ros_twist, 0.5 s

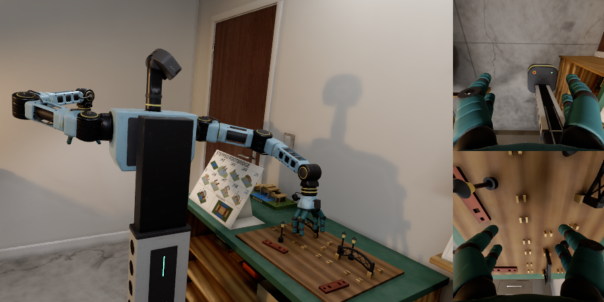R -407 -488 85, -18 1 -98, -2 -100 -1, 93, tips 18 -54 131, 19 54 131, -19 54 131, -19 -54 131. L 448 208 280, 0 0 -100, 0 -100 0, 112, tips 19 66 131, 19 -66 131, -19 -66 131, -19 66 131. Base. Camera -1180 395 567, 84 -52 -18, -51 -86 9

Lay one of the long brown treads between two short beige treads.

right_twist: {linear: {x: -0.004, y: 0.002, z: -0.021}, angular: {x: 0.00, y: 0.00, z: 0.00}}
right_gripper: {position: 0.092}
right_thumb: {thumb_x: 0.000, thumb_y: 0.000, thumb_z: 0.000}
right_index: {index_x: 0.000, index_y: 0.000, index_z: 0.000}
right_middle: {middle_x: 0.000, middle_y: 0.000, middle_z: 0.000}
right_ring: {ring_x: 0.000, ring_y: 0.000, ring_z: 0.000}
left_twist: {linear: {x: 0.001, y: 0.000, z: 0.000}, angular: {x: 0.00, y: 0.00, z: 0.00}}
left_gripper: {position: 0.112}
left_thumb: {thumb_x: 0.000, thumb_y: 0.000, thumb_z: 0.000}
left_index: {index_x: 0.000, index_y: 0.000, index_z: 0.000}
left_middle: {middle_x: 0.000, middle_y: 0.000, middle_z: 0.000}
left_ring: {ring_x: 0.000, ring_y: 0.000, ring_z: 0.000}
cmd_vel: {linear: {x: 0.000, y: 0.000}, angular: {z: 0.000}}
